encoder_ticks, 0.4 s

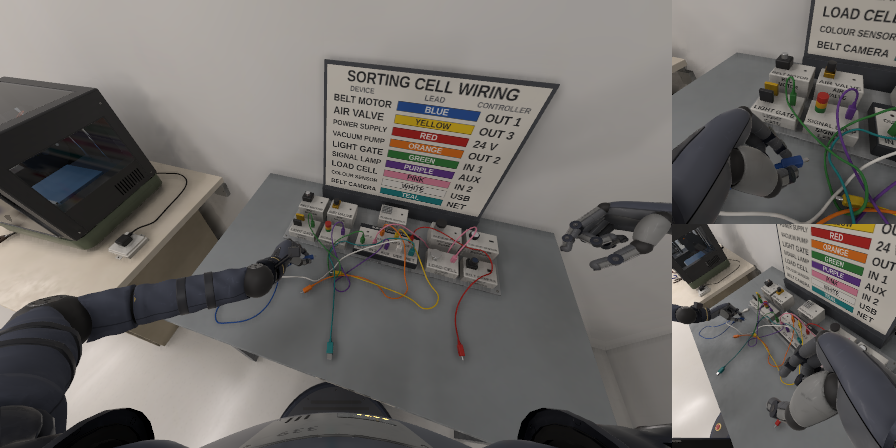R joints -10 133 -39 100 15 68 124, 342 -411 1159, -41 64 -65, 91 36 -23, 16, tips 15 25 124, 15 69 125, 7 44 75, -10 40 66, -22 39 59. L joints 42 44 -85 107 -5 -48 127, 516 91 865, 23 -56 -80, -94 -34 -4, 1, tips 16 -35 124, 16 -58 126, 7 -44 64, -10 -41 57, -22 -40 52. Torso joints 790. Base. Head 0 50. Camera 126 0 1497, 64 0 -77, 0 -100 0
1937,3564,1601,3186,2223,2820,3461,16,15,25,124,15,69,125,7,44,75,-10,40,66,-22,39,59,2531,2550,1083,3261,1992,1501,3495,1,16,-35,124,16,-58,126,7,-44,64,-10,-41,57,-22,-40,52,790,0,0,2048,2048,2622

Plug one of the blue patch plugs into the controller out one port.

1938,3564,1601,3187,2223,2819,3461,16,15,25,124,15,68,125,7,44,75,-10,40,66,-21,40,58,2605,2544,1048,3281,1935,1559,3340,0,17,-44,122,17,-50,124,7,-45,64,-10,-42,56,-21,-40,52,790,0,0,2048,2048,2622
